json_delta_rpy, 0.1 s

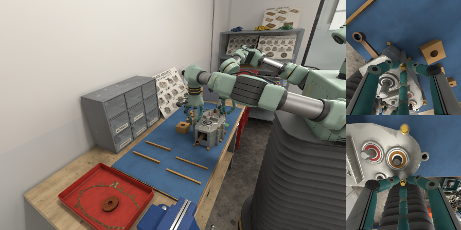R 460 -76 134, 0 0 -100, -70 -72 0, 21, tips 0 -18 146, 16 10 147, -16 9 147. L 605 58 133, 0 0 -100, 98 -21 0, 21, tips 0 19 147, 16 -9 147, -16 -9 147. Base. Camera 461 789 567, 30 -83 -47, -95 -31 -6

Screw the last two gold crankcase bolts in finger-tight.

{"right": {"position": {"x": 0.5, "y": -0.3, "z": -0.1}, "rotation": {"roll": 0.1, "pitch": -0.1, "yaw": 12.8}}, "left": {"rotation": {"roll": 0.0, "pitch": 0.0, "yaw": 12.6}}}
